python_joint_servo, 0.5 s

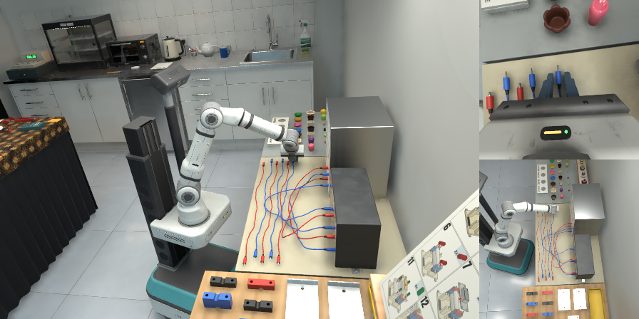R joints -32 19 102 42 56 -97, 451 389 17, -15 55 -82, 96 26 0, 21. Torso joints 226. Base. Camera 998 -1059 909, -45 75 -49, 88 46 -11
arm.servo_j([-0.558, 0.332, 1.788, 0.729, 0.969, -1.687])
arm.gripper.move(0.021)
torso.move(0.226)
base.move(0.000, 0.000, 0.000)

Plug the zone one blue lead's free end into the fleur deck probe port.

arm.servo_j([-0.558, 0.334, 1.795, 0.736, 0.960, -1.697])
arm.gripper.move(0.000)
